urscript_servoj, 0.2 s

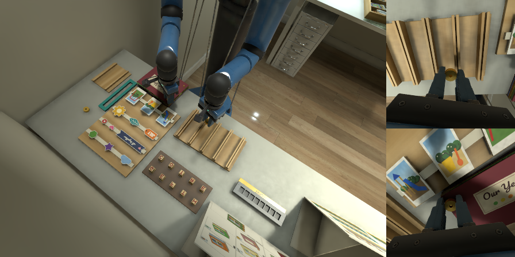R joints -42 5 98 0 -103 -120, 368 39 43, 0 0 -100, -31 -95 0, 24. L joints 7 -11 122 0 -111 166, 353 252 85, 0 0 -100, -12 -99 0, 24. Torso joints 726. Base. Camera 729 433 788, -39 -25 -89, -67 74 8
servoj([-0.7245, 0.0814, 1.7150, 0.0016, -1.7947, -2.1022]) # right
rq_move(190) # right
servoj([0.1309, -0.1956, 2.1380, -0.0034, -1.9406, 2.8915]) # left
rq_move(190) # left
set_torso([0.726])
set_base([0.000, 0.000, 0.0000])

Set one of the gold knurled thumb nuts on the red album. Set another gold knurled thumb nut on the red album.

servoj([-0.7192, 0.0750, 1.7164, 0.0092, -1.7888, -1.5911]) # right
rq_move(255) # right
servoj([0.1312, -0.1944, 2.1379, -0.0034, -1.9421, 2.8911]) # left
rq_move(254) # left
set_base([0.000, 0.000, 0.0002])
